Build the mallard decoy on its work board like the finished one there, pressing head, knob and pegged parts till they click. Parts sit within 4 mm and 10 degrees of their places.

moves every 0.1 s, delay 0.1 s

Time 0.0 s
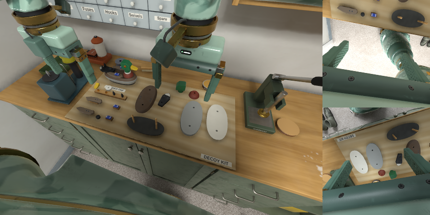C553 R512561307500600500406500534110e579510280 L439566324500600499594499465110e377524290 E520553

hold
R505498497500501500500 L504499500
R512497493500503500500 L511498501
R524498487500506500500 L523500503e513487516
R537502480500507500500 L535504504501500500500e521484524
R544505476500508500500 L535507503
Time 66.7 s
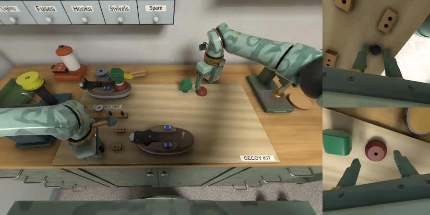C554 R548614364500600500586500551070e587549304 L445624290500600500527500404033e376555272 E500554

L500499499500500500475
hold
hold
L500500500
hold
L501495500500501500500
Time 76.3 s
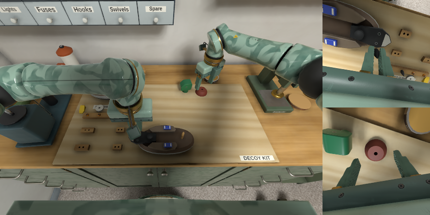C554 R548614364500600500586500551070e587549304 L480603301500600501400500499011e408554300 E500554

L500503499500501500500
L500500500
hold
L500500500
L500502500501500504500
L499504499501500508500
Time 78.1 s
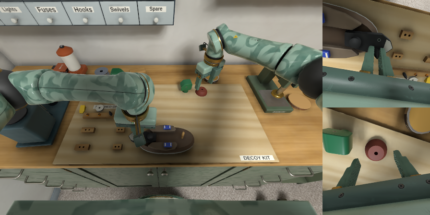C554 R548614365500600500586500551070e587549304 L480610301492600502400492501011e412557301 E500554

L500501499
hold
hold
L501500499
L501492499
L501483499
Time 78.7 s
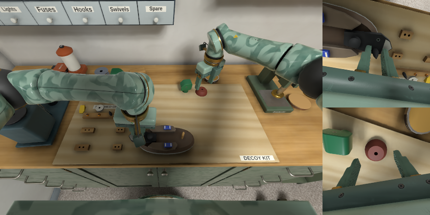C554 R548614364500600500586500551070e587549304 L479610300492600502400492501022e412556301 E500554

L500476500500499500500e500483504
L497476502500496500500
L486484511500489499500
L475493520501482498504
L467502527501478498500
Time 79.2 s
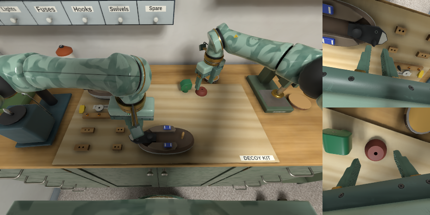C554 R548614364500600500586500551070e587549304 L477600302492600501400492494022e409548302 E500554

L463507530501477497500
L462510531501477497500
L462512531501477498500
L463515530500477498500
L466516528500477498500
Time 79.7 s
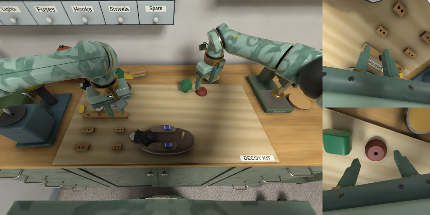C554 R548614364500600500586500551070e587549304 L458603318497600500411497454026e393550292 E500554

L474516521501480498500
L483514512501485499500
L492508505501492500500
hold
hold
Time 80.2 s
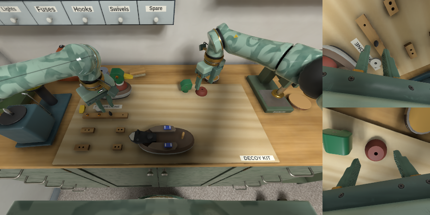C554 R548614364500600500586500551070e587549304 L446611327499600500430499429026e388554286 E500554

L501499500500500500500
hold
hold
L500511499
L499522498501500499500
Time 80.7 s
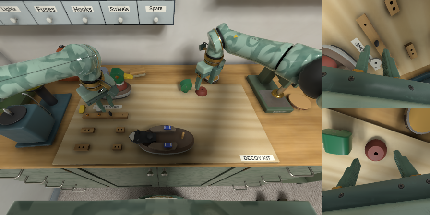C554 R548614364500600500586500551070e587549304 L446611328499600500430500428026e388554287 E500554

L498526498
L499523499
L500514500
L500504500500500500500
hold
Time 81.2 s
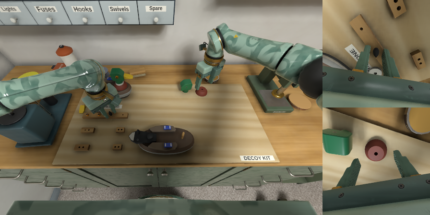C554 R548614364500600500586500551070e587549304 L446622328500600500430500428026e388560285 E500554

hold
L500500499500500500474
hold
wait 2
L500498500
L501490499500501500500
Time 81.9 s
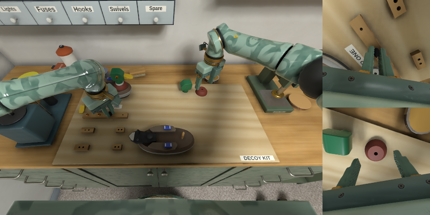C554 R548614364500600500586500551070e587549304 L446622327500600500430500428011e388560285 E500554

L502482498500503500500
L509478491500509500500
L517478483500515500500
L523479477500519501500
L526480474500519500500e509496509
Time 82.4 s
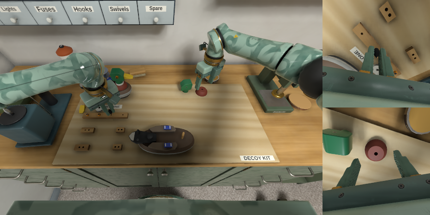C554 R548614364500600500586500551070e587549304 L450613324500600501422501438011e388556286 E500554

L528481472499519500500
L529483471499518500500
L530484471500518500500
L530486471500519500500
L529488471499519500500
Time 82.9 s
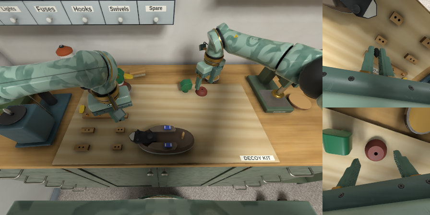C554 R548614364500600500586500551070e587549304 L465604309500600501405500468011e395553292 E500554

L528490472499518500500
L525495474499517500500
L521501479500516500500
L512509488500510500500
L504514495500504500500
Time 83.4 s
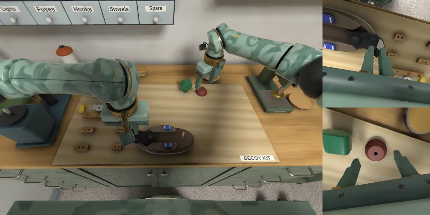C554 R548614364500600500586500551070e587549304 L478600296499600500400499501011e407551300 E500554

L500510499
hold
L500500500
hold
hold
L500503499499500500500
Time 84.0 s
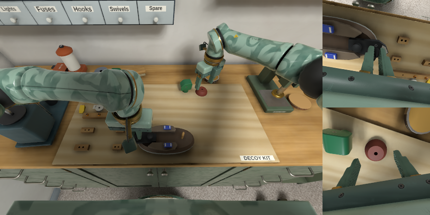C554 R548614364500600500586500551070e587549304 L479604295499600500400499504011e408554300 E500554

L501506499
L501507499499500500500
L500507499e500510497
L500508499
L500509498
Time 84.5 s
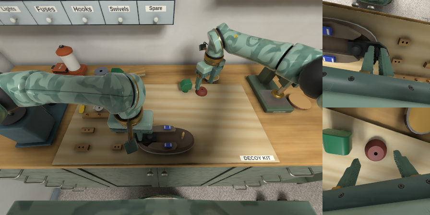C554 R548614364500600500586500551070e587549304 L480607294499600499400500504011e408557299 E500554

L500509498
L500510498
L500510498
hold
hold
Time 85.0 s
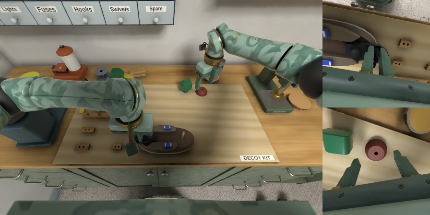C554 R548614364500600500586500551070e587549304 L480610295499600500400499504012e408560299 E500554

hold
L500500500500500500500
hold
hold
hold
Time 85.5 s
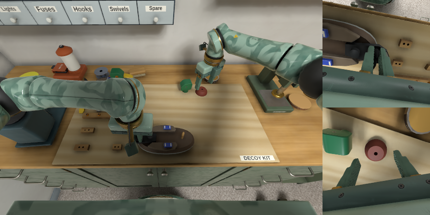C554 R548614364500600500586500551070e587549304 L479610294499600499400499504011e408559298 E500554

L500500500
hold
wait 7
R499511499 L500500500500500500511
R499522499499500500500
R499526499
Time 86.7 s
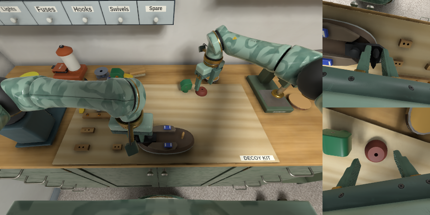C554 R548617364500600500586500551070e587550304 L480610295499600499400499504022e408559298 E500554

R499522499
R500513499 L500500498
R500504500501500500473 L500499497
L500490497
L500480499
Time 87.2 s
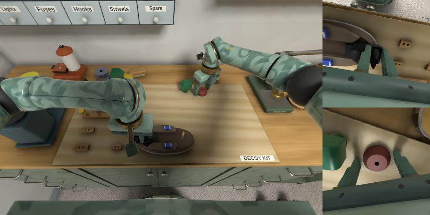C554 R548625364500600500586500551056e584555303 L479609294499600499400499504022e408559298 E500554

L499475502
R500500499 L494477506
R499494496500497500500 L481486518499499500500
R497487491499494500500 L468496529499499500526
R491480481500488500500 L460503535500499500500
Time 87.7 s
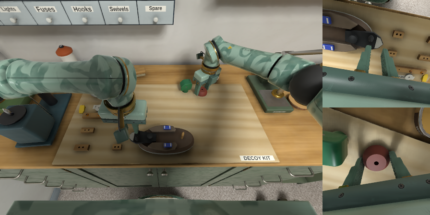C554 R548623363500600500584500554053e585554303 L474600299499600499400499504022e404551299 E500554

R485477469500483500500 L458507537501498500500
R482477460499482500500 L458509537e474512478
R480478457499481500500 L458511537
R479479455499481500500 L458513537501499500500
R478479454499481500500 L458514538501498500500
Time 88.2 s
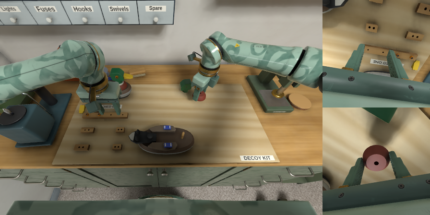C554 R539612345500600501564499577053e595547301 L452604319500600499400500502048e389555287 E500554

R478480453499481500500 L459515537
R478480453499481500500 L461517535501499501500
R478481453499481500500 L469518528501499501500
R478483453499481500500 L479516519
R478484454499481500500 L489510510
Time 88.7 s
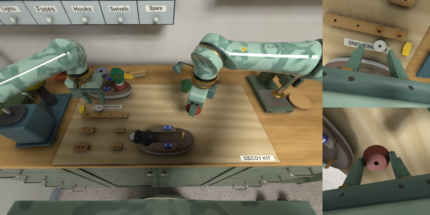C554 R528602320500600501534499594053e598541300 L433612336500600499400500499048e386560282 E500554

R479485455499481501500 L497503503501499500500
R480489458499481501500
R483495463499483500500
R489503477499488500500
R495508490500494500500
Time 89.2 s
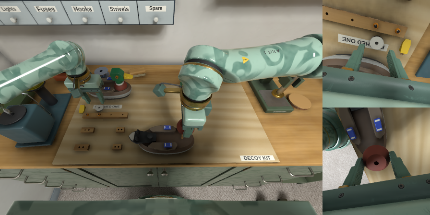C554 R518597299500600500502500600053e591537303 L431614338500600500400500499048e386561282 E500554

R499507497500498500500
hold
hold
hold
R501500500
R501501499
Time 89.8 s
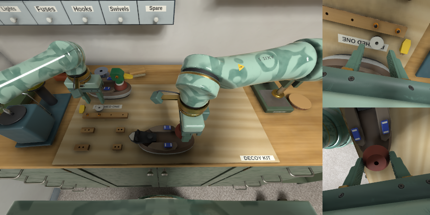C554 R518599298500600500498500600053e590539304 L431614338500600500400500499048e386561282 E500554

R500504499
R500507499
R500513500e500512499
R500518500
R501521499
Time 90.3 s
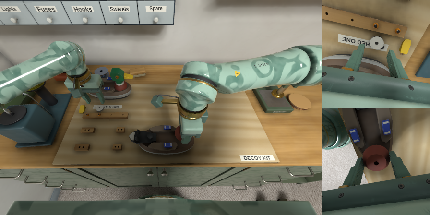C554 R518604298500600500498500600053e590542304 L431614338500600500400500499048e386561282 E500554

R501520499
R500515499
R500510500
hold
hold
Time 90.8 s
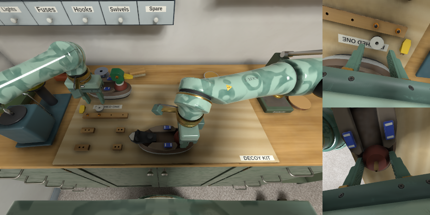C554 R518612298500600500498500600053e589547303 L431614338500600500400500499048e386561282 E500554

hold
R500500500
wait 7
R500500500500500500513 L499507500
L498514499
L499519499
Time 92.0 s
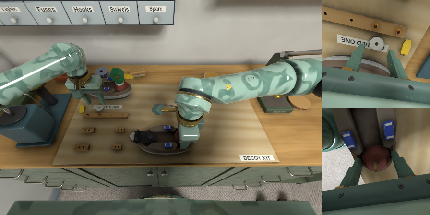C554 R518612298500600500498500600066e589547303 L431616338500600500400500498048e386562282 E500554

R500498499 L499520499
R500491499 L500518500
R501483500500501500500 L500515500
R502476505500507500500 L500508500
R503474512500514501497 L500502499500500500473
